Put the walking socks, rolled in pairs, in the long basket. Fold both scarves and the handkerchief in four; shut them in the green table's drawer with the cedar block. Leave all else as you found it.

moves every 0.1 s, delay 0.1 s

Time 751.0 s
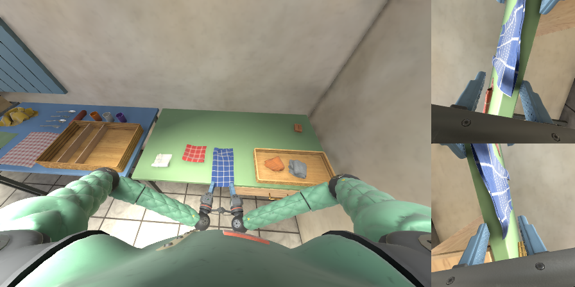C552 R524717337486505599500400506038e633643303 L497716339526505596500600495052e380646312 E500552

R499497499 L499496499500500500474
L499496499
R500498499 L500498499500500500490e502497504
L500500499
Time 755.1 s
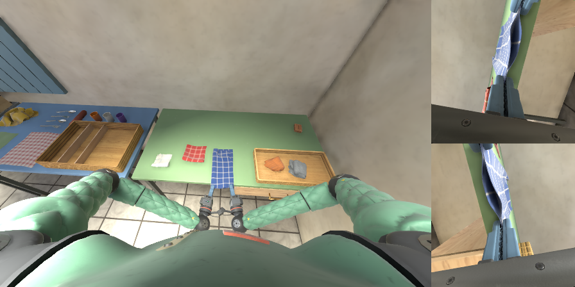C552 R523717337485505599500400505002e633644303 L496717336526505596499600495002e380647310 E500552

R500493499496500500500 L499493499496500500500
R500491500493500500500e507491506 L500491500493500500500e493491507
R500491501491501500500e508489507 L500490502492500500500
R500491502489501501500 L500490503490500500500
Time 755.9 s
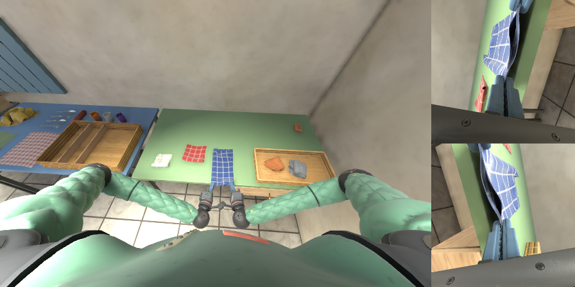C552 R523711339485531594502405532002e641635305 L496711338526531591499595468002e372639314 E500552

R500492505488500500500e508484510 L500492505488500501500e494485512
R500491507487500500500e509483509 L500491507488500501500
R500491507487500501500e508483508 L500491507488500501500
R500490508488500501500e508482510 L500490508488500501500
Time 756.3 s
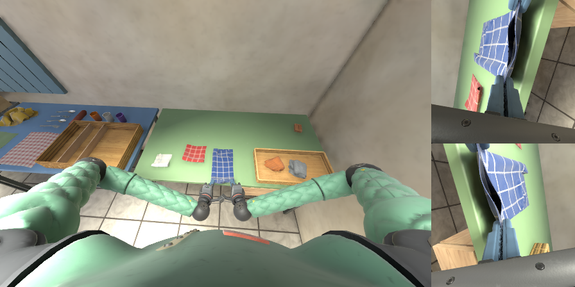C552 R524708342485548587503413548002e644628308 L497708341526547585497588452002e370633318 E500552

R500489508488500501500 L500489508487500501500
R500489508488500501500 L500489508488500501500
R500489508488500500500 L500490509488500500500
R500490508488500500500 L500490509488500500500
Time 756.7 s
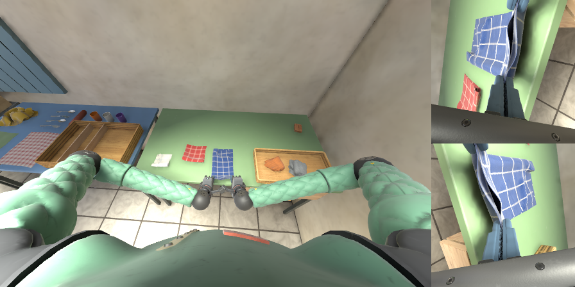C552 R524704345484560578504421562002e647623311 L497704344525560576496579439002e368627321 E500552

R500490507488500501500 L500490508488500501500e498479515
R500489508488500501500 L500489508488500501500e499477517
R501490508488500500500 L501489508488500501500
R500489509488500501500e502478515 L501489509487500501500
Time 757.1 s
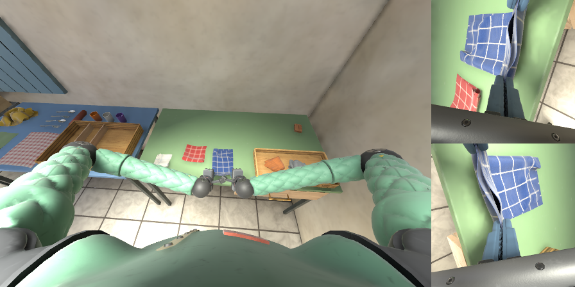C552 R524700349484575564504435576002e650613316 L497700349524574562496565424002e366617327 E500552

R500488509488500501500 L500489510488500501500
R500489509488500501500 L500489510488500500500
R500489509487500500500 L500489509487500500500
R500490509487500500500 L500489509487500501500
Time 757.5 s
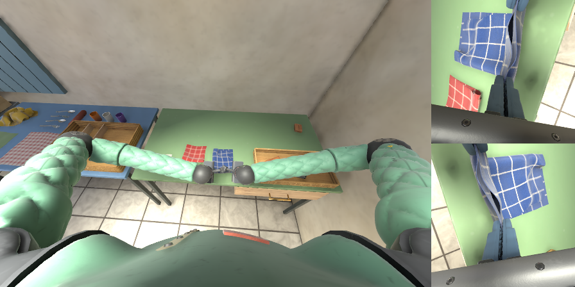C552 R524695353483585550505450587002e651604320 L497695353524585547495550413002e365609332 E500552

R500490509488500501500 L500490510488500501500
R501490510488500501500 L500490510488500501500
R501490509489500501500e497479514 L500490509489501501500e504478514
R500493505493500500500 L500493506493500500500e504484510
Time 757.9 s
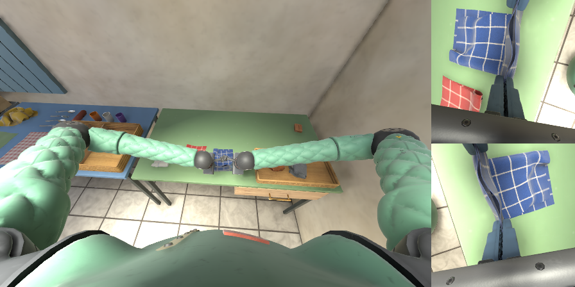C552 R525692358481592534506466594002e651596325 L497691357523592532494534406002e366600337 E500552

hold
hold
hold
hold
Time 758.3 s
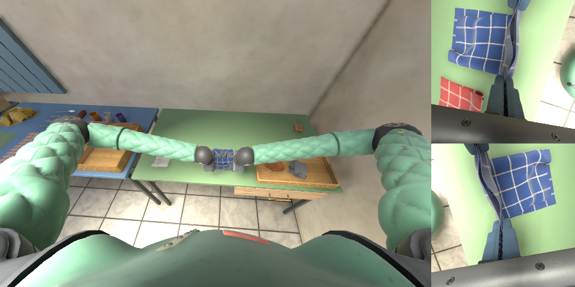C553 R525691358482593532506469595002e651594325 L498691358523593530495532405002e366599338 E500552

hold
R499496505494500501500 L500496505495501501500
R499492510489500502500 L500492510489501501500
R500489514487500501500 L500490513487500501500
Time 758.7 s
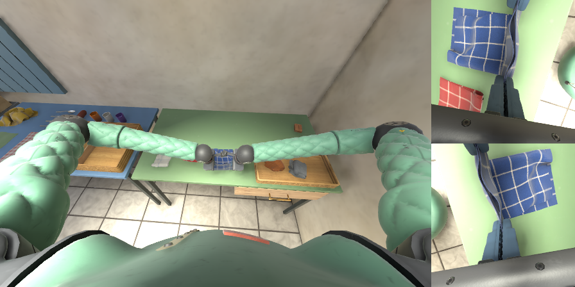C552 R525690360481594527506474596002e651594327 L498690360522594525494527404002e367598339 E500552

R500490512488499501500 L500490512487500501500
R500491511488500501500 L500491512488500501500
R500492511488500501500 L500492512488500501500
R500495512488500500500 L500496512488500501500
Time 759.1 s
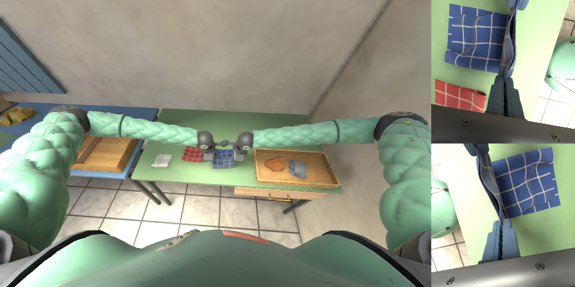C553 R525687366479598507506494600002e649585331 L498687365521598505494506400002e370589344 E500552

R500498513489500500500 L500498513489500500500
R500501514489500501500 L501501514489500500500
R500503515489500501500 L501503515489500500500
R500505514490500501500 L500506515490500501500e516504508
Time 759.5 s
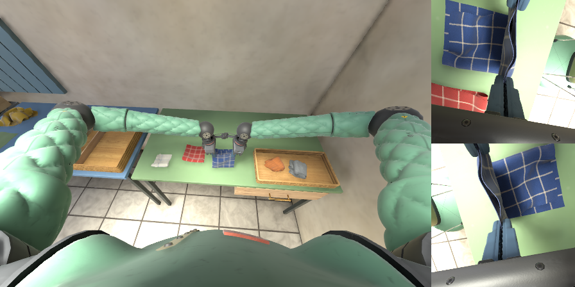C553 R525687372478597491506511599002e645584334 L499687372520597488494489401002e374588346 E500552

R501507514490500500500 L500507516490500501500e518506508
R501508514490500500500 L501507515490500501500e518509507
R500508513490500501500 L500507514490500500500e518511506
R500508512491500501500 L500509513491500500500
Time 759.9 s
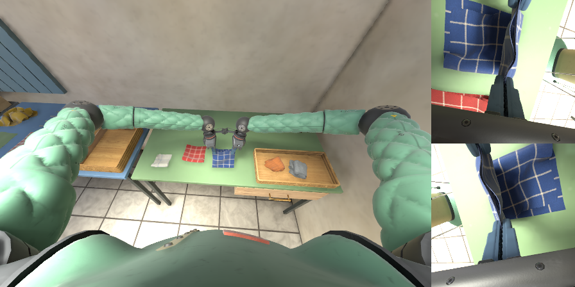C553 R525691378477594476505526596002e640587337 L499691378519594474494474404002e380590349 E500552

R500509512492500500500e480510511 L500509513492500501500
R500510512492500500500 L500510512492500501500
R501510512492500500500 L500510512492500501500
R501511511491500500500 L500511511492500500500
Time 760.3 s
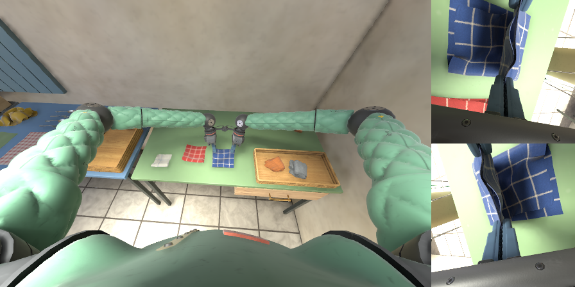C553 R526696384477590464505538592002e634590340 L499696384518591462494462408002e386595350 E500552

R500511511491500500500 L501511511492500500500
R500512511492500500500 L499512512492500501500
R500511511492500500500 L500512511491500501500
R500511510492500501500 L500512510492500500500
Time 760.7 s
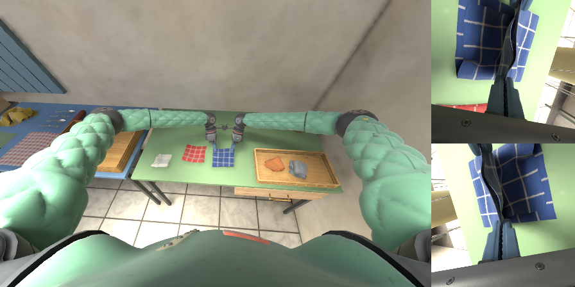C553 R526701389476585453505550587002e627596343 L499701390518585450495450413002e394601351 E500552

R500512510492500501500 L500511511492500500500
R500511509493500500500 L499510510493500501500
R500509508494500500500e473511509 L500509508494500501500
R499507506495500500500e475511508 L500507506495500500500
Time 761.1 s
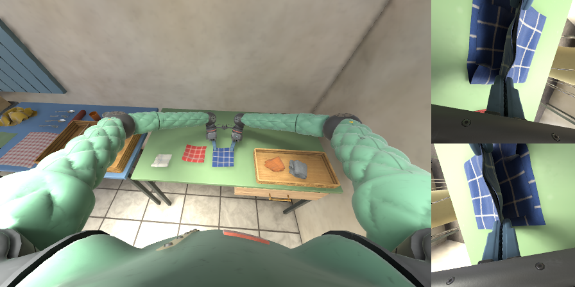C553 R526706393475579445504558581002e621601344 L500706394517580442495442419002e401605351 E500552

R499504504497500500500e479511506 L500505504497500500500
R499502501
hold
L499498498500500500500
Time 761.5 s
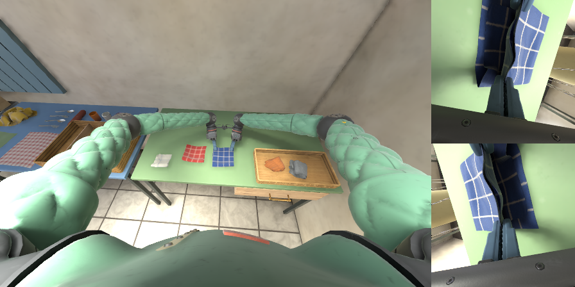C553 R526708394475577441504561579002e616602345 L500708395517577439495439421002e406607352 E500552

hold
hold
R500500501498500500500 L500501501498500500500
R500503503497500499500 L500504502497500500500
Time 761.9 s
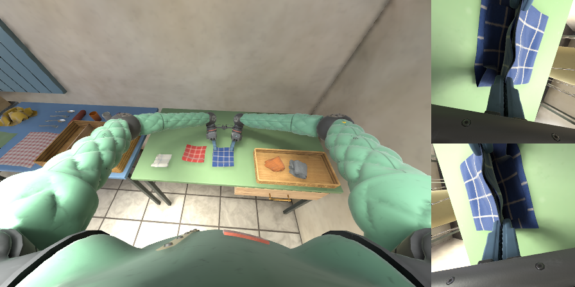C553 R527708395475577441504562578002e616603346 L500708396517577438495438422002e407608352 E500552

R499504503497500499500 L499505503497500501500
R499504503497500500500 L498503503497500501500
R499503502497500500500 L499503502497500500500e524506502
R500503502497500500500 L499503501497500500500
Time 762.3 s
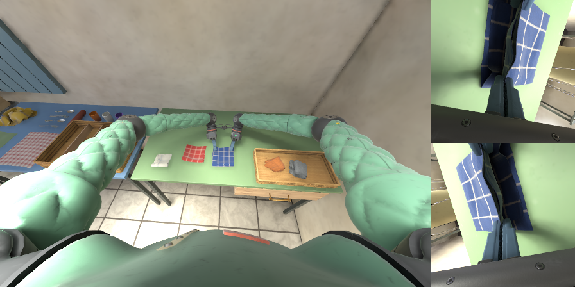C553 R526710396475574437504565576002e612605346 L500710397517574435495434425002e411609352 E500552

R500503503497500500500 L499503502498500500500
R500503503497500500500 L499503502498500501500
R499501501 L499501501498500501500
L499499499499500500500
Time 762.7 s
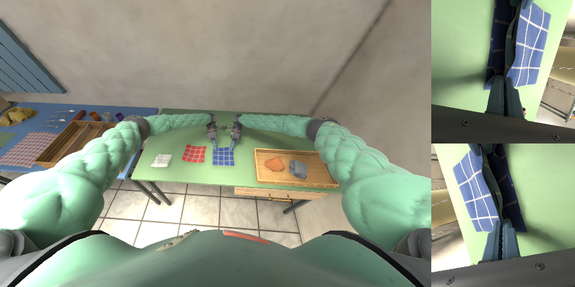C553 R527712398475571434504569572002e608607347 L500712398516571432496431427002e416611352 E500552

hold
hold
R499498497500500499510 L499498497500500500510
R499497496500500499514 L499497495501500500514
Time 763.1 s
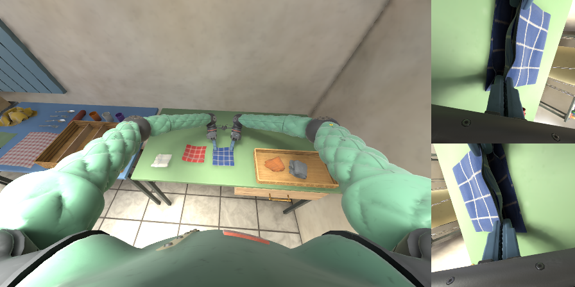C553 R527712398475571434504569573002e608607347 L500712398517571432496431427002e416611352 E500552

R500496496 L499496496
R500496497501500500506 L499495497500500500519
R499496498 L499495498
R499495500500500500504 L499495500500500500504
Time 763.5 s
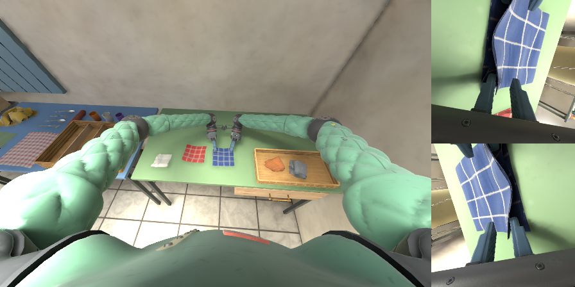C553 R527711397476572435505568573022e609607347 L500711397517571432496432427023e414610352 E500552

R500494505498500500500 L500495505499500500500
R500494510497500500500 L500495511498500500500
R499494512 L500494513498500500500
R500493512500500500503 L500492511
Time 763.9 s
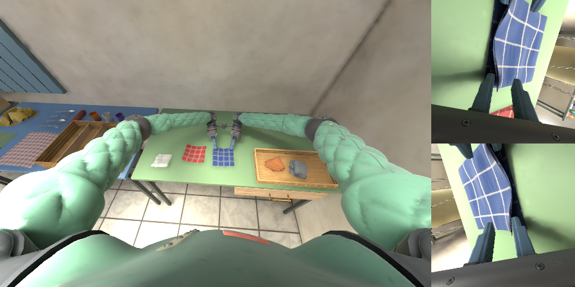C553 R527709401475570433505570571026e606607348 L500710401517570430496430429027e418610353 E500552

R500491510501500500500e482498507 L500491509501500500500
R500489509502500500500 L500489508502500500503
R500487508502500499500 L499487508502500500500
R500488507502500499500 L499488507502500500500
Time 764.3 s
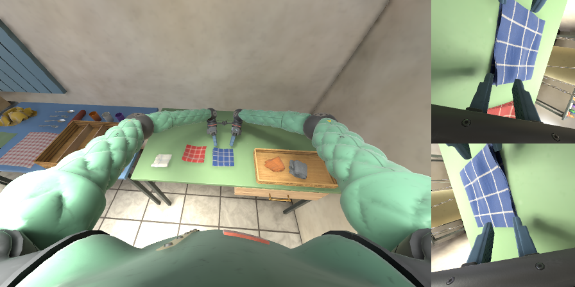C553 R527706405475571434505569572029e605604350 L500706405517571432496431428030e419608354 E500552

R500491504 L499492504
hold
hold
hold
hold
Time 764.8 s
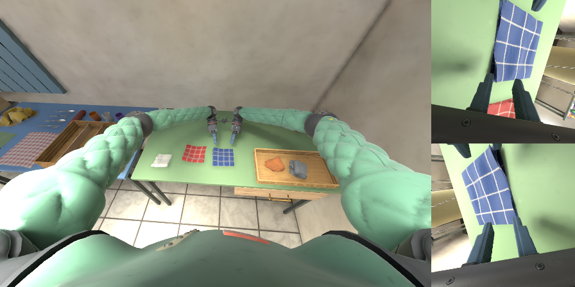C553 R527704407476572435505568573029e605603350 L500704407517572432496432427030e419607354 E500552

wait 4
R499498498
hold
hold
hold
R500495497503500500500 L499496498501499501500e513499502
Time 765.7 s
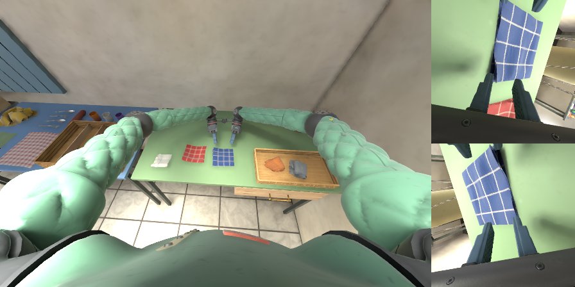C553 R527704406476572435505568573029e605603350 L500704407517572432496432427030e419607354 E500552

R501490493506500499500 L498494498502498502503
R504485489509500498500 L497491499504497503500
R505482486511499498503 L496490498505496504505
R505479483514499498500 L495488498505495505500
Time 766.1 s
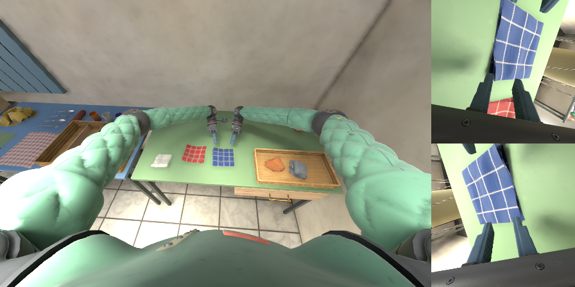C553 R528700403477578442506560579029e617597347 L500702406516575436501435424035e413603355 E500552

R505479481515499498504e527479494 L496488498506494506500
R506480480515499497500 L496488498506494506500
R505483479515499497500 L496489497506494506504
R505487477515499497500 L497491497506494506500
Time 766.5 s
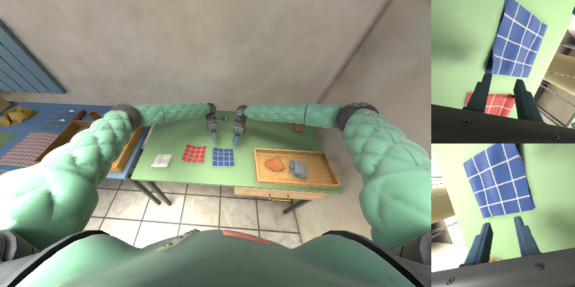C553 R531692396481590461506541591033e632586343 L498698406515581444513442420039e406598356 E500552

R505489478515499498500 L498491497506494506500
R505493476515499498500 L498493496505494505500
R505496475515499497503e516491491 L498494496505494505503
R505499472516500497500e514492491 L498495496505493505500e501493503
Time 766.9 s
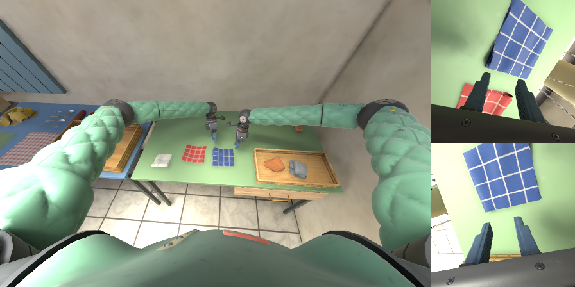C553 R533689386485597482506519598033e642580337 L497695405512587452525451417042e401593356 E500552

R504500471515500498500 L500495495505492505500
R503501469515500498500 L501496495505491505500
R503502467515500497500 L501496494504491505504
R504503465516500497500 L501496493504491504500
